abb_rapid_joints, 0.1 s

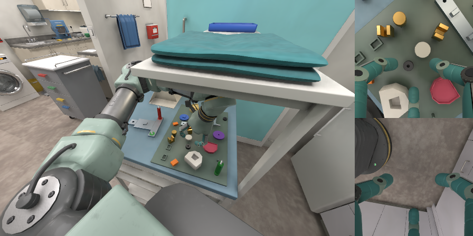R joints 87 102 -78 139 -123 117 -91, 234 -441 56, 0 0 -100, -3 -100 0, 70, tips 0 -43 147, 38 22 147, -37 21 147. L joints 100 34 -92 123 -138 136 46, 415 190 86, 9 32 -94, 98 12 14, 54, tips 0 35 147, 30 -18 147, -30 -18 147. Torso joints 302. Base. Head 34 40. Camera 94 47 476, 63 43 -65, 56 -83 0
T_ROB_R: MoveAbsJ [87.2,102.4,-78.5,138.5,-122.6,117.3,-91.0], vmax, fine, tool0;
T_ROB_R: g_MoveTo 70.5;
T_ROB_R: Set_thumb [0.0,-42.9,146.6];
T_ROB_R: Set_index [37.8,22.1,146.9];
T_ROB_R: Set_middle [-37.3,21.5,146.7];
T_ROB_L: MoveAbsJ [100.4,33.6,-92.0,122.9,-137.6,135.9,45.5], vmax, fine, tool0;
T_ROB_L: g_MoveTo 53.8;
T_ROB_L: Set_thumb [0.0,34.7,146.7];
T_ROB_L: Set_index [30.4,-17.7,146.8];
T_ROB_L: Set_middle [-30.1,-17.6,146.7];
Set_torso [301.6];
Set_base [0.0,0.0,0.0];
Set_head [34.3,40.1];

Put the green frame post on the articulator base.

T_ROB_R: MoveAbsJ [87.2,102.5,-78.5,138.5,-122.6,117.3,-91.0], vmax, fine, tool0;
T_ROB_R: g_MoveTo 70.4;
T_ROB_R: Set_thumb [0.0,-43.0,146.6];
T_ROB_R: Set_index [37.3,21.8,146.3];
T_ROB_R: Set_middle [-37.3,21.6,146.8];
T_ROB_L: MoveAbsJ [90.1,27.2,-79.4,118.9,-136.6,135.9,66.0], vmax, fine, tool0;
T_ROB_L: g_MoveTo 53.5;
T_ROB_L: Set_thumb [0.0,34.2,146.7];
T_ROB_L: Set_index [30.6,-17.8,146.9];
T_ROB_L: Set_middle [-30.0,-17.3,146.7];
Set_base [0.2,0.1,0.0];
